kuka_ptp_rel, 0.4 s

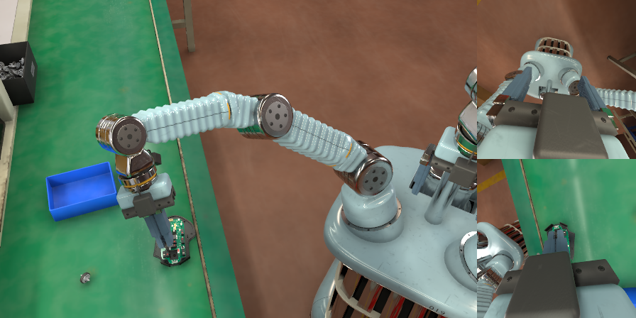R joints 35 32 26 40 -5 102 -55, 552 -433 57, 18 44 -88, 65 -72 -23, 5. L joints -73 18 -26 63 -6 115 45, 313 -3 212, 0 0 -100, 0 -100 0, 94. Torso joints 241. Camera 913 -32 833, -58 -37 -73, -53 85 -1

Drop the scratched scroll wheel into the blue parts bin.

R: PTP_REL {A1 3.96, A2 -2.43, A3 0.11, A4 0.90, A5 2.84, A6 -2.70, A7 0.64}
R: GRIP(0.0)
